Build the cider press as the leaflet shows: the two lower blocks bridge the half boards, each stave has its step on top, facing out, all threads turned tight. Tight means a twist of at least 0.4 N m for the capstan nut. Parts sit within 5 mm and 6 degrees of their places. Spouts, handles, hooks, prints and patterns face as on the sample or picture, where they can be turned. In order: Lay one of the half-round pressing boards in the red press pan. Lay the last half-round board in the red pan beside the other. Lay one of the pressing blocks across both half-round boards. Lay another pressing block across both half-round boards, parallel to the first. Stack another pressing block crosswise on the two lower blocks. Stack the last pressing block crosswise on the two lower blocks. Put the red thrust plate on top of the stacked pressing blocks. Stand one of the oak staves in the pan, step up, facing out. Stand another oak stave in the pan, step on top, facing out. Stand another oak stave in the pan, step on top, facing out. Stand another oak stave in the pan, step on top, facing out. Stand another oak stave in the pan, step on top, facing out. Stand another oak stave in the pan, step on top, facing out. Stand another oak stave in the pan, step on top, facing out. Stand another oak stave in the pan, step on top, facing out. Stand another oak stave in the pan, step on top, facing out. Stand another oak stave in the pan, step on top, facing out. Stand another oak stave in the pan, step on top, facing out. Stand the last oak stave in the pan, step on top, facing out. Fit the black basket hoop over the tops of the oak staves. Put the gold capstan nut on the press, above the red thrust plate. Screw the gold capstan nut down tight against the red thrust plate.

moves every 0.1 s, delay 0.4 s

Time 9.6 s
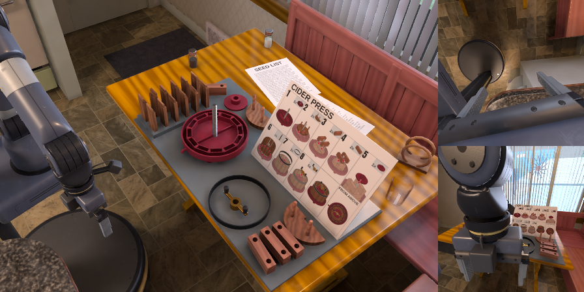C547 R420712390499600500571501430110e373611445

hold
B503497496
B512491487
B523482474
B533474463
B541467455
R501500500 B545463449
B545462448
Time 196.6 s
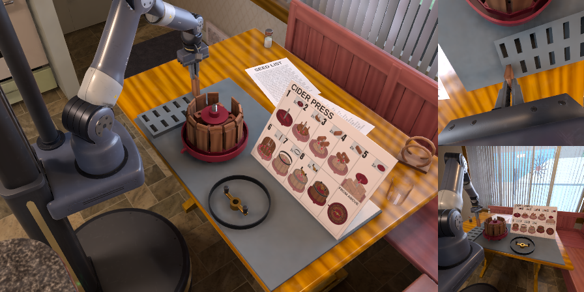C547 R473747572500600499418499443007e440633518

R525476493500492500500
R535482487500487500500
R540485481500484500500
R539489475500484500500
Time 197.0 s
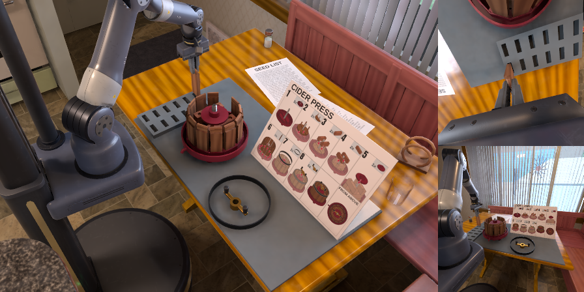C547 R474738571500600499418500442007e438629514

R534493471500484500500
R528497465500484500500
R522500460500485500500
R515501459500488500500
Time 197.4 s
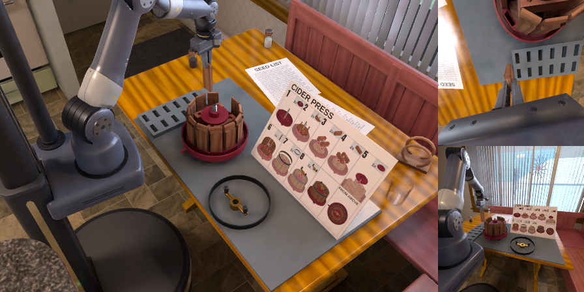C547 R488730566500600500430499429007e443629510

R509502461500491500500
R504503463
R501505466
R500506477
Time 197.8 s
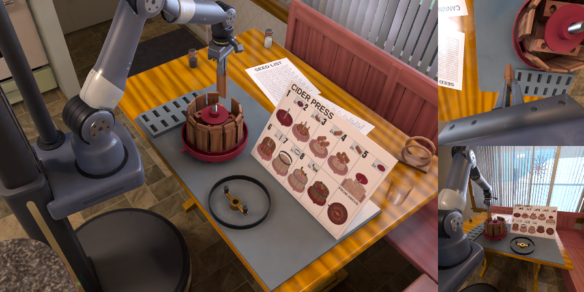C547 R501729552499600500449499414007e448627503

R499506488
R499503495
hold
hold
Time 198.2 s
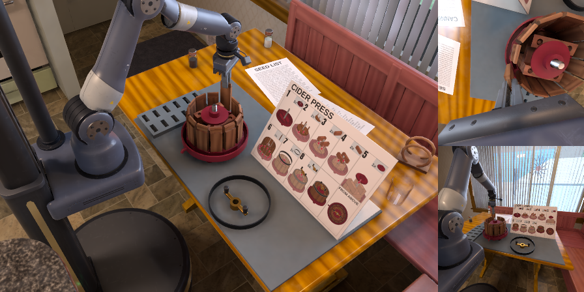C547 R503731536499600500456500410007e448624495

hold
hold
hold
R499500500
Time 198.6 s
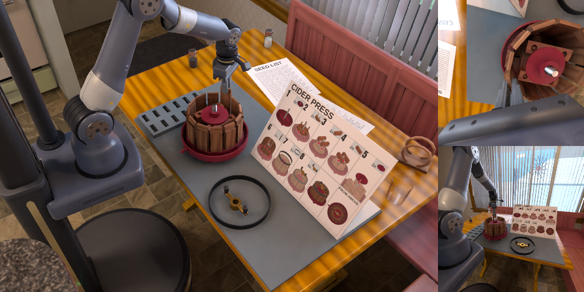C547 R503732533499600500455499410007e449623494

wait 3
R500501499
R501503499500499500500
R501504499
R500505499
R499505499
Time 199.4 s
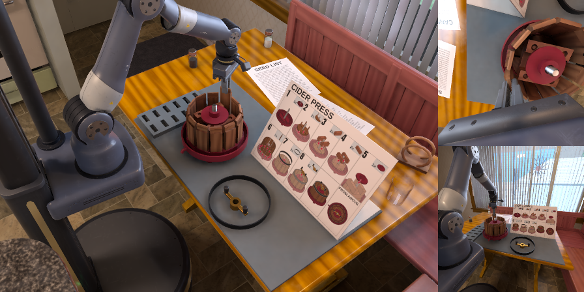C547 R503733533499600500455499410007e449623494

R499505499
R500505499
R500505499
R500504499
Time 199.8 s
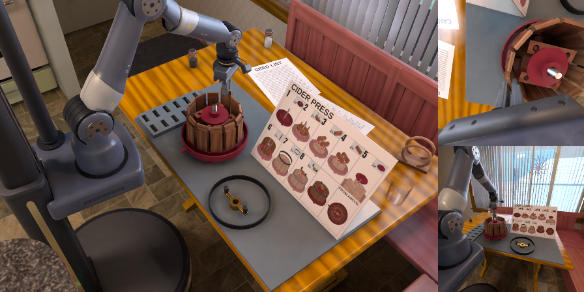C547 R503735533499600500456499410007e450624495

R499505499
R499505500
R499505500
R500503499
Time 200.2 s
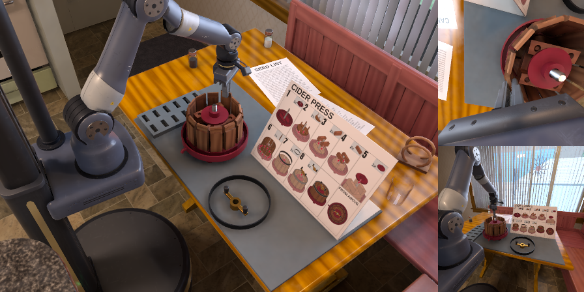C547 R503737533499600500456499410007e451625495

R500501499
hold
hold
R500500499500500499515
